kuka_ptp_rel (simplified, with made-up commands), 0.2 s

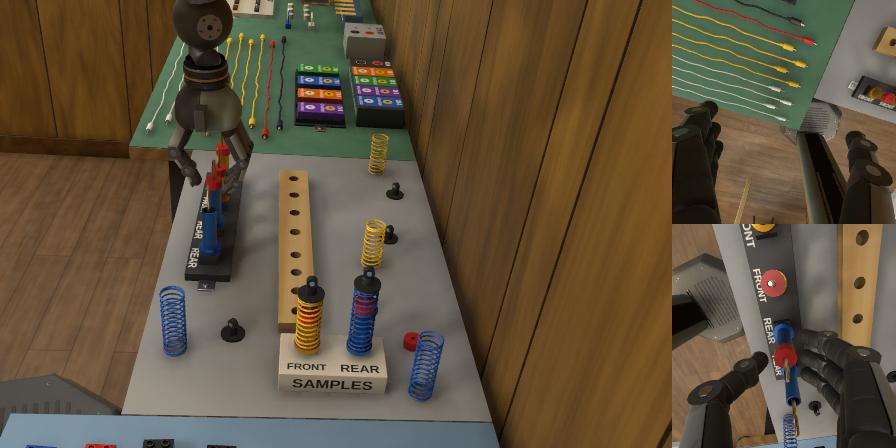R joints 120 20 -131 125 -51 5 -155, 417 -110 931, 4 -1 -100, 95 -31 4, 32, tips 0 -26 145, 23 23 146, 0 24 146, -23 24 146. L joints 140 49 -130 123 -74 26 -114, 445 276 1079, 0 0 -100, 0 -100 0, 126, tips 0 76 145, 23 -74 147, 0 -74 147, -23 -74 147. Torso joints 751. Base. Camera 312 -1001 1451, 27 79 -55, 96 -27 8

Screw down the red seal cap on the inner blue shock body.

R: PTP_REL {A1 0.05, A2 -0.13, A3 -0.11, A4 -0.45, A5 0.17, A6 0.31, A7 -2.17}
R: GRIP(21.9)
R: SET_thumb({thumb_x 0.0, thumb_y 6.6, thumb_z 0.1})
R: SET_index({index_x 0.0, index_y -5.8, index_z 0.0})
R: SET_middle({middle_x 0.0, middle_y -6.6, middle_z 0.0})
R: SET_ring({ring_x 0.0, ring_y -6.7, ring_z 0.0})
